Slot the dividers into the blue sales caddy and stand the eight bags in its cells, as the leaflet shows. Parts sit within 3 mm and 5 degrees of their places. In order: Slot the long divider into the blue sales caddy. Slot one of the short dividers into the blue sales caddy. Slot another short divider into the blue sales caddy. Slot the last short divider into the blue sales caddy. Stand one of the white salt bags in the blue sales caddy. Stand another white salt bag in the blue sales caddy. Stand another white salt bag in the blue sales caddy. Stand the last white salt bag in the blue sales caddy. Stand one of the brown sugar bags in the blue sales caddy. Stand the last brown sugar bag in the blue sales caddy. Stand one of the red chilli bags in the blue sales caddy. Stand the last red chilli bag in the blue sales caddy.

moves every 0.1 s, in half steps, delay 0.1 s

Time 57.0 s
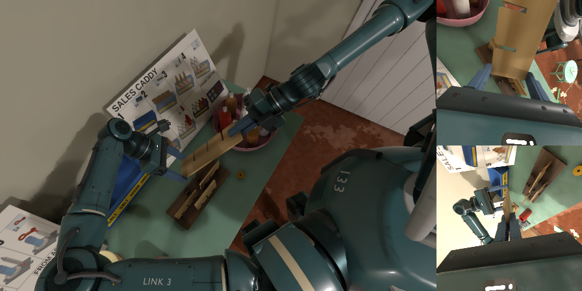C563 R501625319423557471562577486004e607567364 L466652305562577487515472405073e441594239

hold
L500500500500500500500
hold
L496494499
L489486502
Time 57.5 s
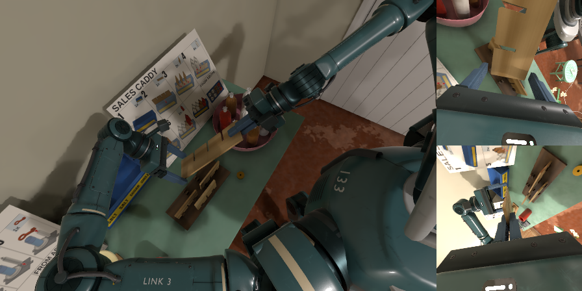C563 R501625319423557471562577486004e607567364 L466652305562577487515472405088e441594239

R500500500507494503500 L485474505
R500500502523484508500 L484460509
R500500500542470516500e493470484 L493448515
R500500500563454522500 L508438520
R500500500578444527500 L528436522500500500460
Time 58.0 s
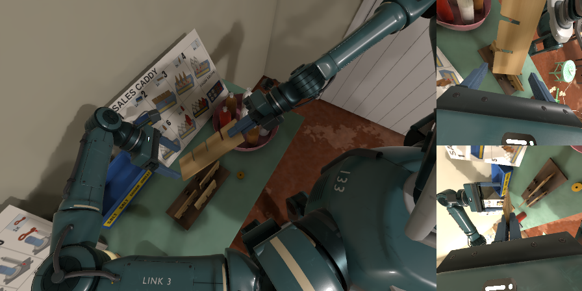C563 R501625319423557471552582522004e606561361 L463640308562577487515472405088e441591242

R500500500584440530500 L546438523500500500460
R502500500582440530500 L552448524500502500460
R502500500582440530500 L551458522500500500460e506474522
R500500500574446526500 L538472513500500500460e505480515
R500500500559456522500 L523482506500500500465
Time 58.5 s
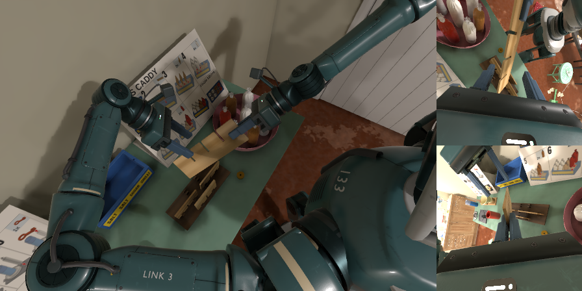C563 R501625319423557472496541591004e604554356 L476627314562577487515472405047e442585246

R498500500540470516500 L511492504
hold
R500500500504498501500
hold
hold
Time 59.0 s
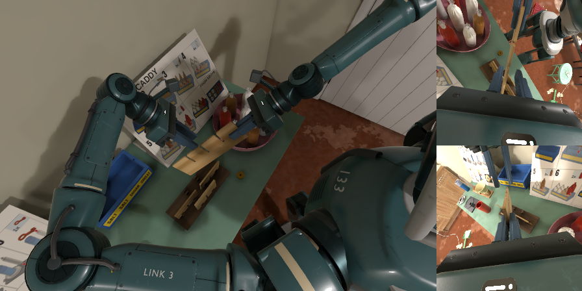C563 R501625319423557472486528595004e604553355 L477627314562577487515472405025e442585247

L508512500
L517526497498498500500
L525536495
L530540493500500500495
L525532495
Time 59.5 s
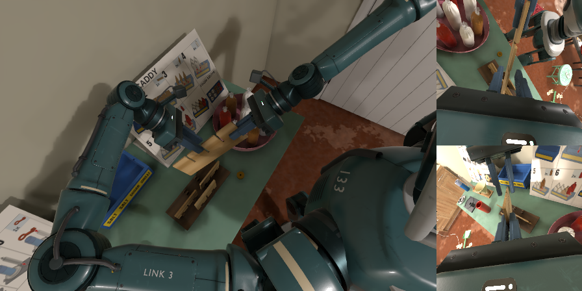C563 R501625319423557472486528595004e604553355 L482633313562577487515471405020e442587246

L515520497
L506510499
hold
hold
L500498500500500500480
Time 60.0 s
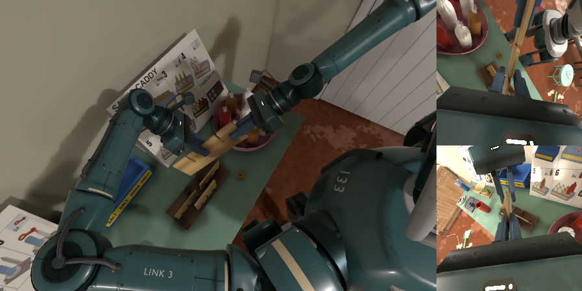C563 R501625319423557472486529595004e604553355 L484636313562577487515472405020e442588246

hold
hold
L500500500
hold
hold
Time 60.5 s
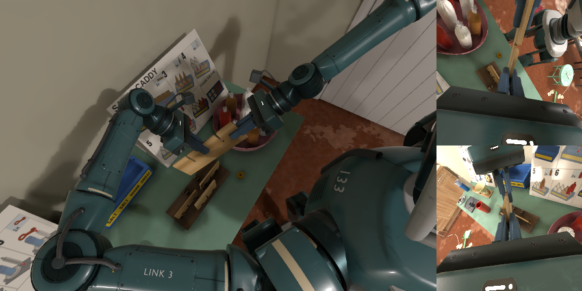C563 R501625319423557472487528595004e604553355 L484636313562577487515471405005e442588246

R500500500500500502519
hold
hold
hold
hold
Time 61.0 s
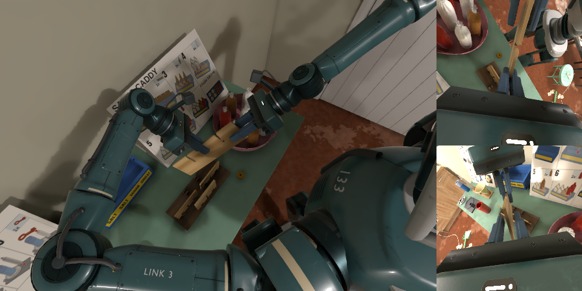C563 R501625319422556472486528595023e604554356 L484636313562577487515472405005e442588246

hold
hold
hold
Re502502502
Re503506507
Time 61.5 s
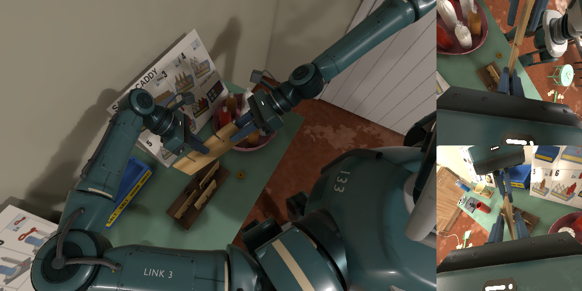C563 R501625319422556472486528595023e604555356 L484636313562577487515472405005e442588246

Re504512511
R500498500e506518513
Re509526518
Re510536524
Re510548531
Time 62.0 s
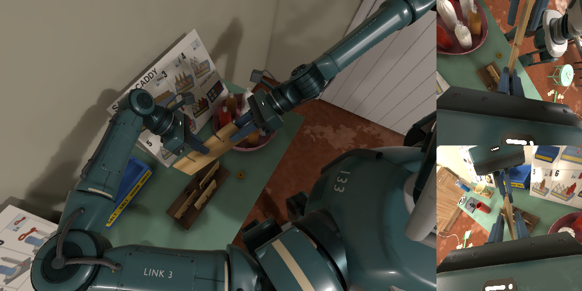C563 R501625319422556472486529595023e606560361 L484636313562577487515472405005e442588246

Re512562535
Re512570535
Re512578533
Re509580528
Re502580521
